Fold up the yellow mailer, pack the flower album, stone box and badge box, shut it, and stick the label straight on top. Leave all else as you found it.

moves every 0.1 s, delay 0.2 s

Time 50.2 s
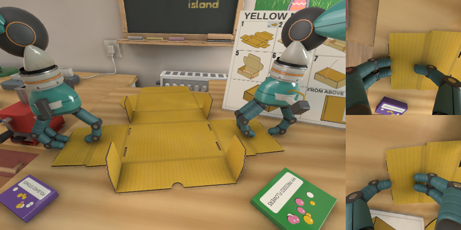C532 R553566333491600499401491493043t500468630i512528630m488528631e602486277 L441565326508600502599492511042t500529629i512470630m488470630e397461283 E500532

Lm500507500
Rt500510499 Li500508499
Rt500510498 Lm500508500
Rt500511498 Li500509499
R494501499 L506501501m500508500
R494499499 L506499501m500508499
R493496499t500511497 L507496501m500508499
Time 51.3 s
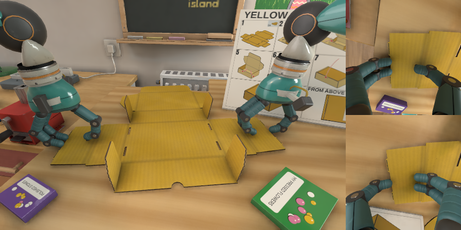C532 R553563333491600499401491493041t500470631i512528630m488528631e603485277 L441563326508600502599492511042t500529629i512470632m488470632e397460282 E500532

R486487499t500512494 L513487501m500510496
R485488499 L515488501
R483489499 L517489501i500511495
R483492499 L518491501m500510496
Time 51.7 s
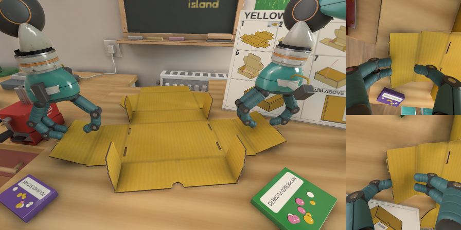C532 R552558333492600499401492494041t500470630i512528630m488528631e603483278 L443557326508600502599492511041t500529629i512470632m488470632e397457282 E500532

R486496499 L516495501m500510497
R495502500 L507501500
R504507501t500503501 L497507499i500507500m500506500
R510511501t500500503 L492512499i500504501m500503502
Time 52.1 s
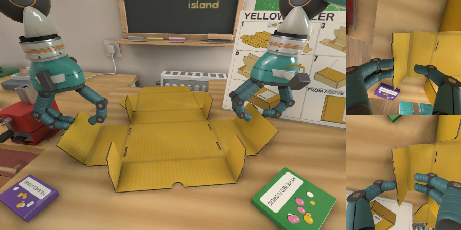C532 R548553333491600499401491494032t500479624i512528630m488528631e602481279 L447552327508600502599491511036t500529629i512476627m488476627e398454282 E500532

R510510501t500497505 L490513499i500502502m500501503
R509501501t500496506 L493511499500500498500i500500502m500500503
R505489501t500496505 L495508499500500497500i500500502m500499502
R490480500t500496503e497487504 L494506500500500496500i500499501m500498501
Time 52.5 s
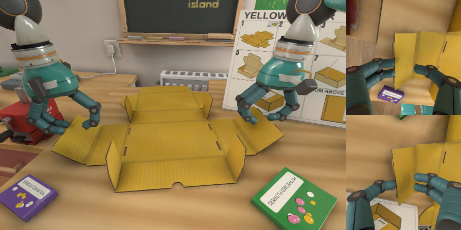C532 R552556333491600499401491493034t500477627i512528630m488528631e604482277 L442556326509600502599491511035t500529630i512477629m488477629e396456281 E500532

R471479497500500499500t500496500 L492508499501500495500i500496501m500496501
R458488496500500497500t500497499 L493511499501500495500i500495500m500496500
R453500496500500496500 L495513499500500495500
R452504496500500496500 L498510500500500496500m500498500
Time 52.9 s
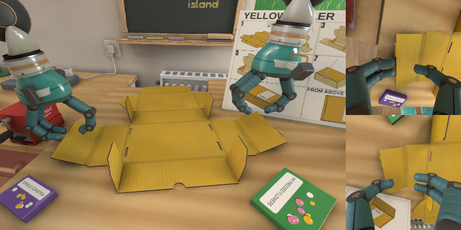C532 R545549333491600499401491493038t500472630i512528630m488528631e602478279 L440559326515599503598485511036t500529629i512475630m488475631e392458279 E500532

R452505496500500496500 L499508500500500497500i500499500
R453510496501500497500 L500505500
R457517496501500497500
R464528497e465513507
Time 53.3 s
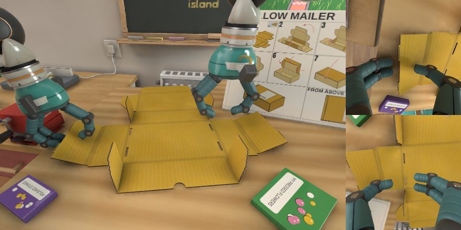C532 R524550331498600499400498493039t500471630i512528630m488528631e587480286 L439563326520598503597480511039t500529629i512472630m488473631e390462277 E500532

R474535498
R487530499
R496520499
R500512500
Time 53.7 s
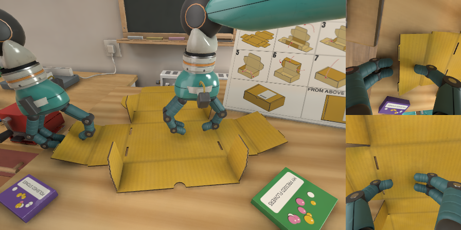C532 R510562330500600499400500493039t500471630i512528630m488528631e572486289 L439563326520598503597479511039t500529629i512472630m488473631e390463278 E500532

R500509500
R501508500
R501509500i500501501
Rt500500501
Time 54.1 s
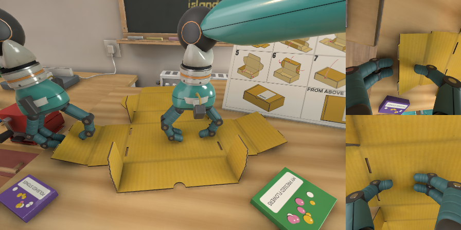C532 R510566330500600500400500493039t500471629i512527630m488527630e570489289 L439563326520598503597479511039t500529629i512472630m488473631e390463278 E500532

hold
Ri500502502m500501502
hold
Rt500501502m500502502
Ri500502503m500502503
Rt500501503i500503503 L500499502
L500499503
Ri500503503
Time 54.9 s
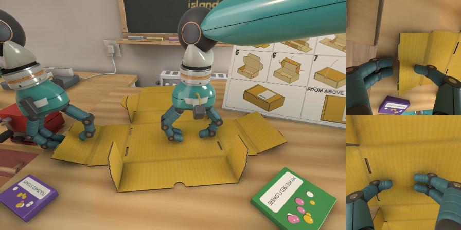C532 R510566330499600500400500493039t500471629i512527630m488527630e570489289 L439563326520598503597479511039t500529629i512472630m488473631e390463278 E500532

Ri500503503
Rm500502502 L500500501
hold
R501508500m500503502 L503500501
R502507500i500504503m500503503 L510501502e507497505
L515501502
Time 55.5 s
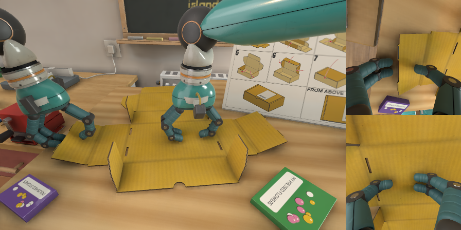C532 R510566330499600500400500493039t500471629i512527630m488527630e570489289 L439563326520598503597479511039t500529629i512472630m488473631e390463278 E500532

R502507500 L516500502
Rt500499502 L514496502
L510490502
Rm500503502 L507483502
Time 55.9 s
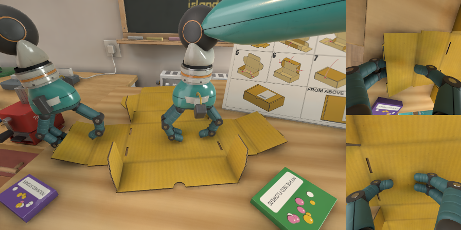C532 R510566330499600500400499493039t500472630i512528631m488528631e570489289 L445563326520598503597479511039t500529629i512472630m488473631e394462280 E500532

L507477502
Rt500498501 L511473502
Rm500503501 L516470502
L521470502
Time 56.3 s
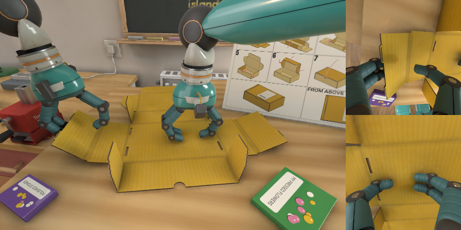C532 R510566330499600500400499493039t500472630i512528631m488528631e571489289 L449555327520598503597479511040t500529629i512472630m488472631e395458281 E500532

L526472503
Rt500498501i500504502 L530476504e519485509
L532481504i500501500
L525483503
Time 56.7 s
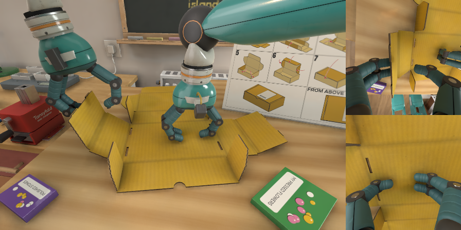C532 R510566330499600500400499493039t500472630i512528631m488528631e571489289 L459542328521598503597479511040t500529629i512472630m488472631e398452282 E500532

Rt500497501 L514483502m500500499
L505480501
L500478501
R507495500 L509486502500500504500i500501500
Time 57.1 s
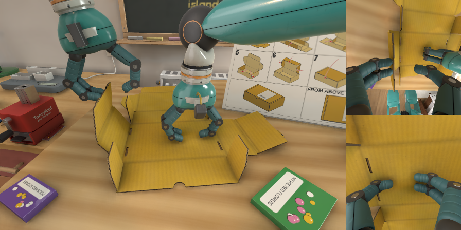C532 R510566330499600500400499493039t500471629i512528630m488528630e571489289 L468534328521598503597479511040t500529629i512472631m488472631e404447285 E500532

R515475501 L528502503499500509500
R527464503499500502500t500499500i500501500m500499500 L539518504499500512500
R542472504499500504500t500501499i500498498m500498499 L534532503499500511500m500500501
R551485503499500505500t500502499i500497498e548488486 L525543501499500509500
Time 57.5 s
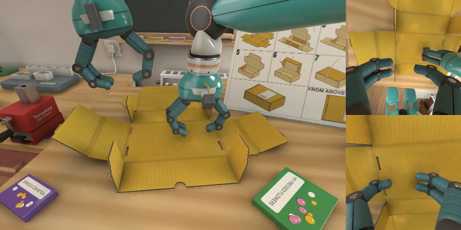C532 R514559330499600500400499493045t500469630i512531633m488531632e574487289 L476530329513599502599487511040t500529629i512472631m488472630e411444286 E500532

R554492504499500506500e547491482 L517547501499500506500i500499500
R554496504499500507500e543495479 L510548501500500503500
R555500504499500507500i500499500e539497478 L504549500
R549508504499500506500 L501542500
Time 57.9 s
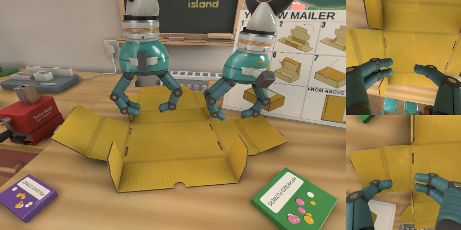C532 R536552332491600499401491493041t500471629i512529631m488529631e593481284 L485548330501600500599499511040t500529629i512472631m488472631e430454293 E500532

R538519503499500505500 L500528500
R523525502500500504500 L500515500
R510527500500500503500 L499511500
R497521499499500502500 L499508500
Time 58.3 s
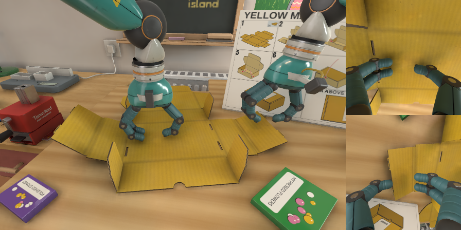C532 R555557333482598498402482493041t500471629i512528631m488529631e607482275 L486563330500600501599500511040t500529629i512472631m488472631e435465294 E500532

R489511499 L500506500500500500500i500500501
R485504500500500500500
R484500500
R486495499
